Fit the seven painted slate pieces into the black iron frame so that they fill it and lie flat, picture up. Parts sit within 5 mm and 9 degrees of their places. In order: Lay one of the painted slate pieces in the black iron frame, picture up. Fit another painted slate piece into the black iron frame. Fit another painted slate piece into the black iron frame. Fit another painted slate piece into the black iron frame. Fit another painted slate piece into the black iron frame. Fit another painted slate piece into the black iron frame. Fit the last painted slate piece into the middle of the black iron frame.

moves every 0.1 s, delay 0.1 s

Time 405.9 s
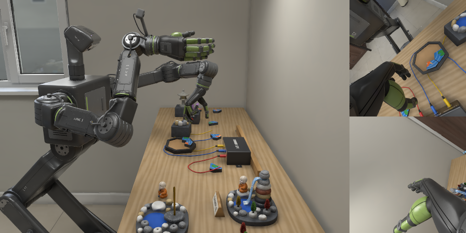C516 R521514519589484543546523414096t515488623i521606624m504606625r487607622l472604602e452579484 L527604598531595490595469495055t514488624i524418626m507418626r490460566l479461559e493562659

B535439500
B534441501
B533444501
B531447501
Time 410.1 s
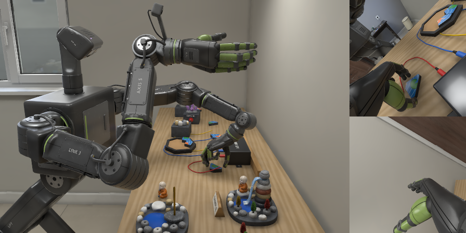C516 R537514455588484544547523414096t515488623i521606624m504606625r487607622l472604602e469579417 L540640557498600500597502477055t514488624i524418626m507418626r490460566l479461559e510573592

L499503500t500494500i500505500m500505500
L499500500t500501500i499500500m500506500
Lt500497500i499502500m500502500
Lt501492499i499504499m500503499r500500497l501499498
Lm500502499
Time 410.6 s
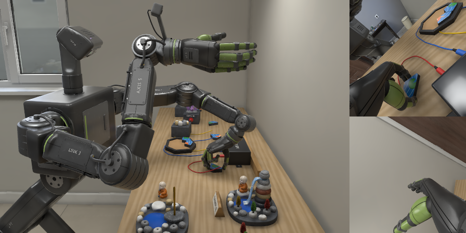C516 R537514455588484544547523414096t515488623i521606624m504606625r487607622l472604602e469579417 L540642557498600501597502477047t515485624i523422626m507423626r490460566l479461559e510575592

Lt500492499i500504500m500503499r500500497l501500497
Li500504500r500500497l500500498
L499497500m499504499l500500498
L499486500r500500497l500499498
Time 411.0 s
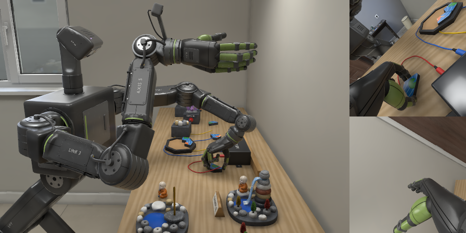C516 R537514455588484544547523414096t515488623i521606624m504606625r487607622l472604602e469579417 L540642557498600501597502477046t515483624i524422626m507423625r490460562l479461556e511575592

L498472501499498499500
L494460504499492494500m500504499r500499497l500499498e490476521
L489456509499485488500
L485463515497477484500
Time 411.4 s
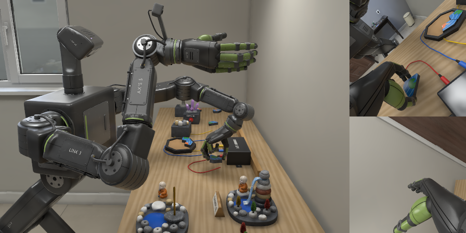C516 R537514455588484544547523414096t515488623i521606624m504606625r487607622l472604602e469579417 L539630558505600500599495485046t515483624i524422626m506423625r490459559l478459553e509569596

L482476520495471483500
L480485522494467486500r500499499l500499499
L480490522493465491500
L481493522492464495500
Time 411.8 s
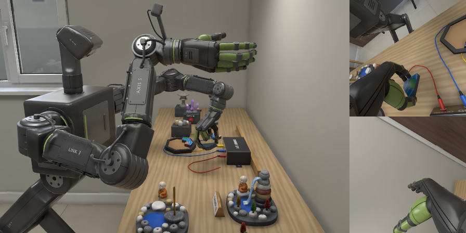C516 R537514456588484544547522414096t515488623i521606624m504606625r487607622l472604602e469579417 L533620567527596500592474530046t515483624i524422626m506423625r490458558l478459552e494565619

L481495523491463497500
L480496523491463499500
L480497523491463500500
L481498523491463500500
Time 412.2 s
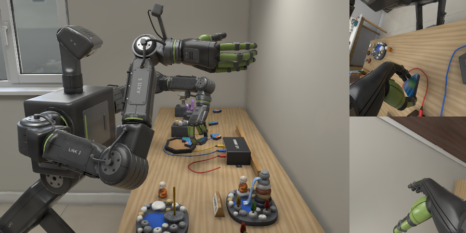C516 R537514455588484544547522414096t515488623i521606624m504606625r487607622l472604602e469579417 L525619577530595503561478576046t515483624i524422626m506423625r490458557l478458552e474571636

L481498523492463499500
L481498523492464499500e445526513
L481499523492464499500e444527509
L481499522492463498500e442525504
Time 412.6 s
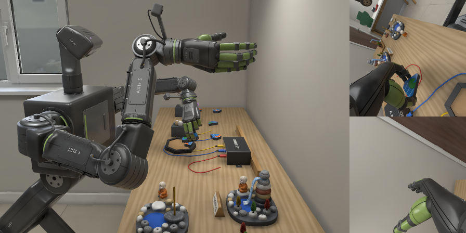C516 R537514455588484544547522414096t515488623i521606624m504606625r487607622l472604602e469579417 L517618588528596507511490599046t515483624i524422626m506423625r490458557l478458552e451580645

L481499523493463498500e443522499
L481499523493463498500e445521494
L481499523493463498500e447518490
L482500523492463499500e448515488
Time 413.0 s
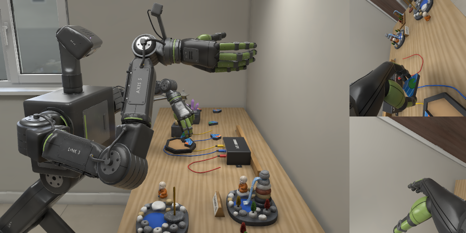C516 R537514455588484544547522414096t515488623i521606624m504606625r487607622l472604602e469579417 L509619598526596511457501590046t515483624i524422626m506423625r490458557l478458552e427590645

L482501523492464500500e455512485
L483503523492464503500e463509486
L484505522490464505500e471504487
L486511522488466509500e479501491
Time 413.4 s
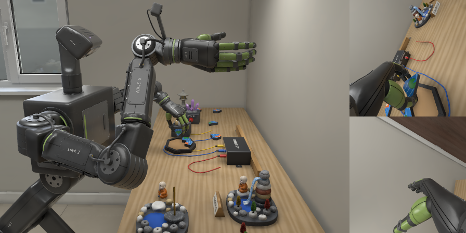C516 R536514455588484544547522414096t515488623i521606624m504606625r487607622l472604602e469579417 L502620609518598511416509554046t515483624i524422626m506423625r490458557l478458552e407596639

L488517520488470512500e487500495
L492526513492480509500
L495530506496490505500
L498519501
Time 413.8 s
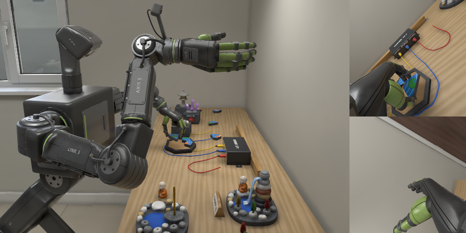C516 R536514456588484544547522414096t515488623i521606624m504606625r487607622l472604602e469579417 L497630616502600500402502519046t515483624i524422626m506423625r490458557l478458552e400596636

L499505499500499500500
hold
hold
hold
hold
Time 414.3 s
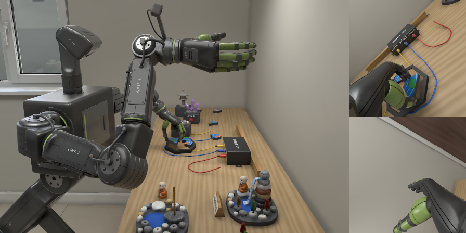C516 R536514455588484544547522414096t515488623i521606624m504606625r487607622l472604602e469579417 L496633616502600499401502517046t515483624i524422626m506423625r490458557l478458552e399596635

L501499499
L502499499
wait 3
L499499499
L498501499499499500500
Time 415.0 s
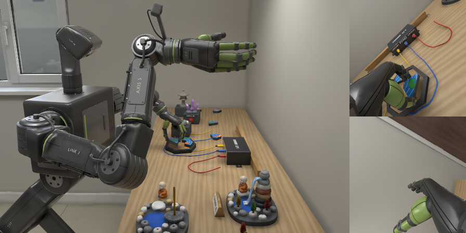C516 R536514455588484544547522414096t515488623i521606624m504606625r487607622l472604602e469579417 L497633616502600499401502517046t515483624i524422626m506423625r490458557l478458552e400596636

L498503499
L499504499500499500500
L500504499
L500504499t502492499m500503499e500503499
